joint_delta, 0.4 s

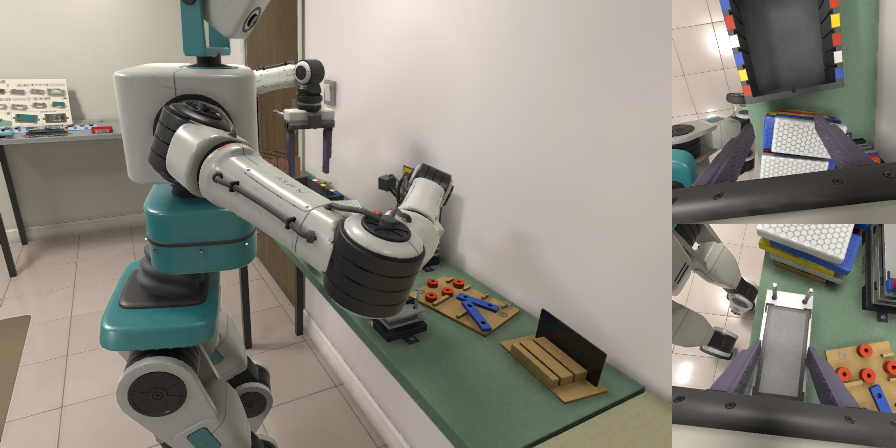R joints 67 54 -77 116 -85 71 -46, 374 -116 67, -10 44 -89, 97 23 0, 69. L joints 89 85 -74 134 100 -101 -26, 300 335 177, 0 0 -100, 97 24 0, 91. Torso joints 348. Base. Camera 110 -856 500, 21 91 -37, 98 -21 2

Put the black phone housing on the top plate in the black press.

R522477488508472536533496 L501499501501501499502500 B500500500
